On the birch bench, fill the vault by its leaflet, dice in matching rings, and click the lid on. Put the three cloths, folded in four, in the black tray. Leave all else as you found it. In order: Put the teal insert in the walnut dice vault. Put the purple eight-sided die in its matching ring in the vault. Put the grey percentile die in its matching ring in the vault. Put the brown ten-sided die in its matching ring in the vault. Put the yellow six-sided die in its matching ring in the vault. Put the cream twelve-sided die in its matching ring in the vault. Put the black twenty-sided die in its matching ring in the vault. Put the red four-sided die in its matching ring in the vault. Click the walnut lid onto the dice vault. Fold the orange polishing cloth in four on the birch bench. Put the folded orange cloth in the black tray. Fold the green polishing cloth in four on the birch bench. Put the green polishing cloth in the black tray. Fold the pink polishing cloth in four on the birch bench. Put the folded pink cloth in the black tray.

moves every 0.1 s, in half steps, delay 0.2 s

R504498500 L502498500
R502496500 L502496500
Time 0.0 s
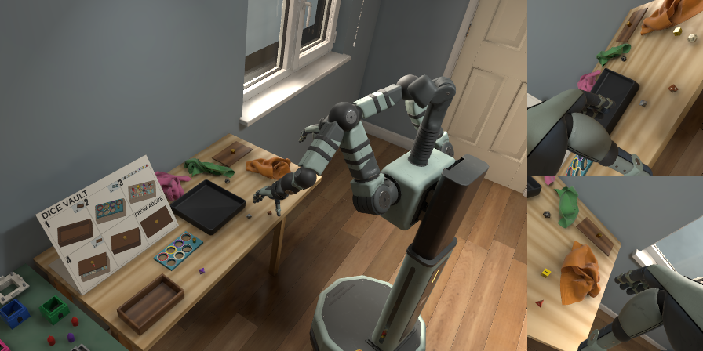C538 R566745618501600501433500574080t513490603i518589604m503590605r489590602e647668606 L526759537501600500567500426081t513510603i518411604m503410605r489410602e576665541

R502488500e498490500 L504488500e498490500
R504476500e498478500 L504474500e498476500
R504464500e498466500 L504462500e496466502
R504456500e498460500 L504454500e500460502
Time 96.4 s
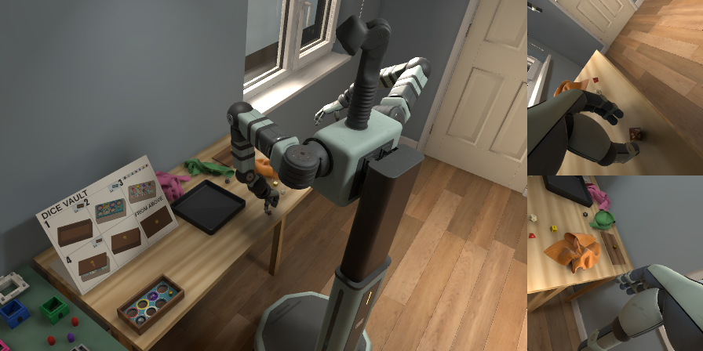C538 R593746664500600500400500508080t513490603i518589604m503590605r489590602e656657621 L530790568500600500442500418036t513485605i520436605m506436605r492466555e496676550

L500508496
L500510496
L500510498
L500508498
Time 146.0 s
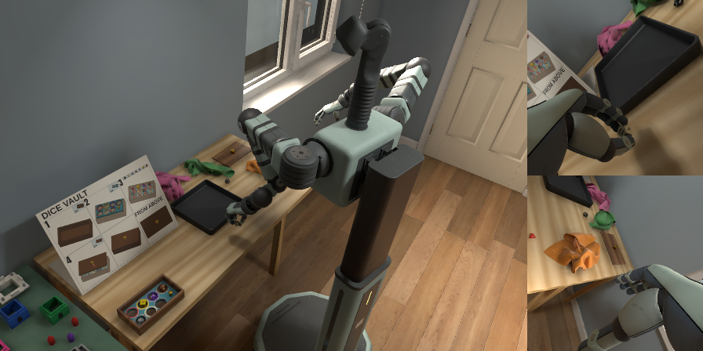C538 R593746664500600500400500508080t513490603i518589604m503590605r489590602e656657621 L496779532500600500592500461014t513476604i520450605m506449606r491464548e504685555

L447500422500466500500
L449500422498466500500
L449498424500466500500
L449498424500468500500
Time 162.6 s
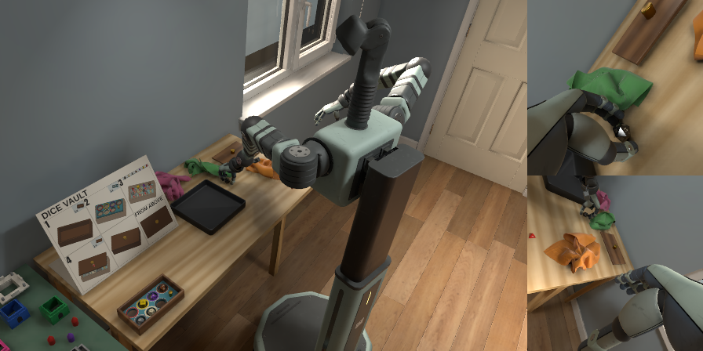C538 R593746664500600500400500508080t513490603i518589604m503590605r489590602e656657621 L485796614500600500577500436030t513482605i520439605m506439605r492466556e507691556

Lt500495500i500505500m500506500
Lt500495500i500505500m500506500
Lt500500499i500505500m500501500
Lt500501500i500505500
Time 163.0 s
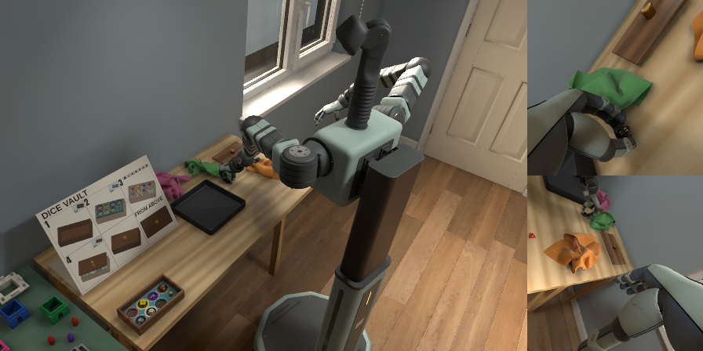C538 R593746664500600500400500508080t513490603i518589604m503590605r489590602e656657621 L485795614500600500577500436020t513477605i520445605m506446606r492466556e507691556

Li500506500
Li500506500
Lt500495499i499501499m500504499r500500499
Lt500494499i499500499r500500498
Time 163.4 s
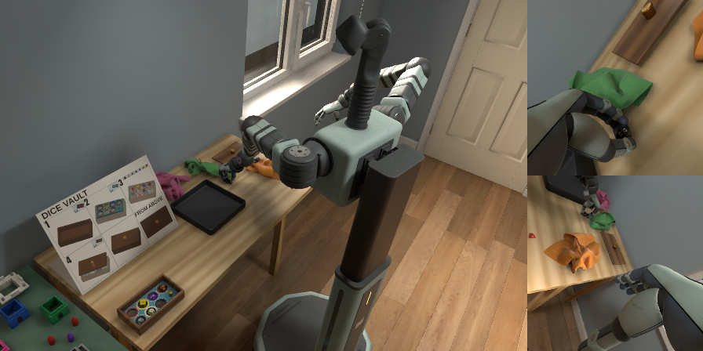C538 R593746664500600500400500508080t513490603i518589604m503590605r489590602e656657621 L485795614500600500577500436017t513478605i520451606m506447606r492466556e507691556

L498498496t500493499i499501499m499505499r500500497
hold
Li500503499m500505498r500500498
L500498496m500505498r500499498
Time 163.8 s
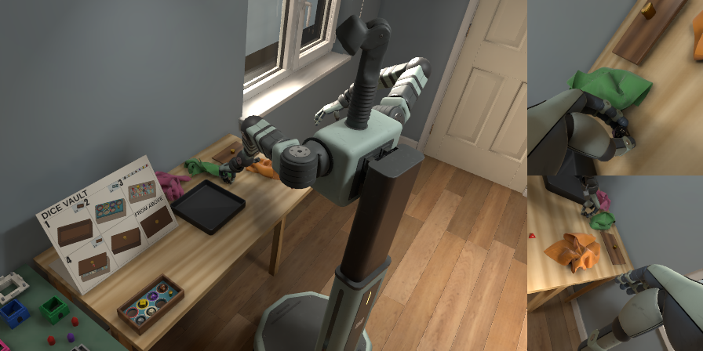C538 R593746664500600500400500508080t513490603i518589604m503590605r489590602e656657621 L485795614500600500577500436014t513477605i520452605m506448606r492466554e507691556

hold
Lt500493498i499501500r500499498
L500496498m500505498
L500490498
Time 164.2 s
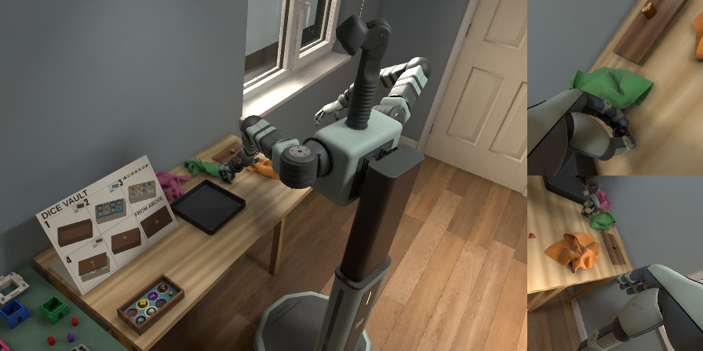C538 R593746664500600500400500508080t513490603i518589604m503590605r489590602e656657621 L485795614500600500577500436013t513477605i520453605m505448606r492465551e507691556

L500486496
L500486496t499493498i500502499
L502490498r500500499
L502494498
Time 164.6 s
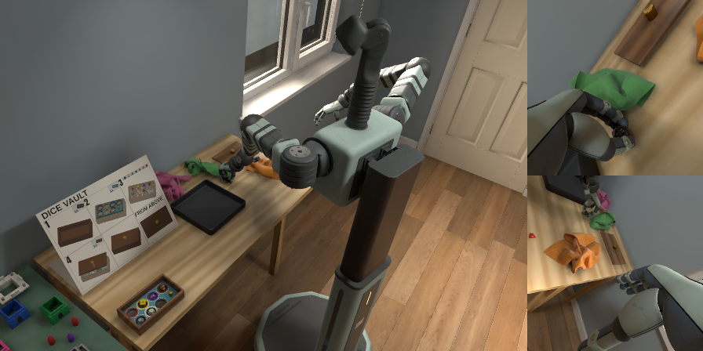C538 R593746664500600500400500508080t513490603i518589604m503590605r489590602e656657621 L485794614500600500577500436013t513476605i519453605m505448606r492465550e507690556

Lm500506498
hold
Lt500492498i500501500
L500486494m499507497
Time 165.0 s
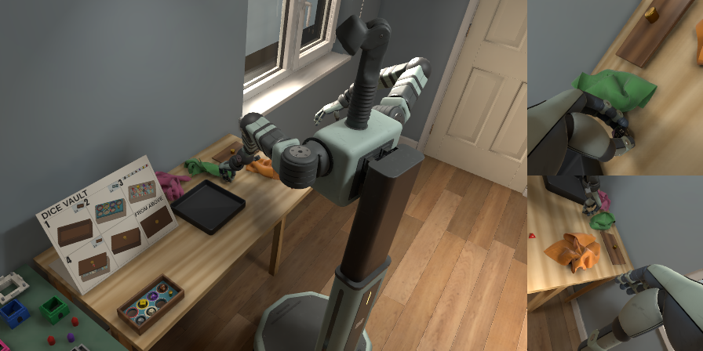C538 R593746664500600500400500508080t513490603i518589604m503590605r489590602e656657621 L485793614500600500577500436013t512476604i520453605m506448606r492465549e507688556

L498466492
L495444486r500499499
L495430478500498500500
L488436460500492500500
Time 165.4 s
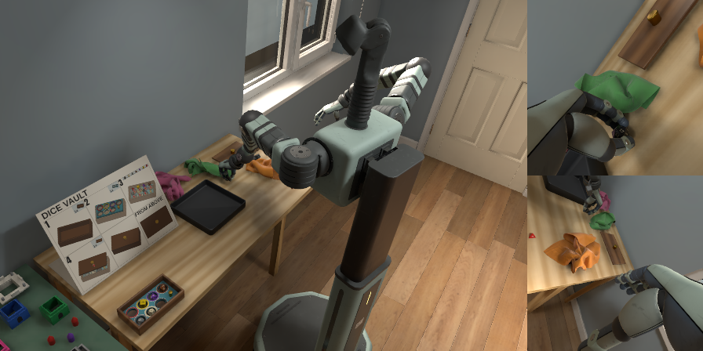C538 R593746664500600500400500508080t513490603i518589604m503590605r489590602e656657621 L485790613500600500577500436013t512476604i520453605m505448606r492465549e506685556

L483462437500486498500
L476484417500482498500
L476496409500478500500
L474498405500478500500
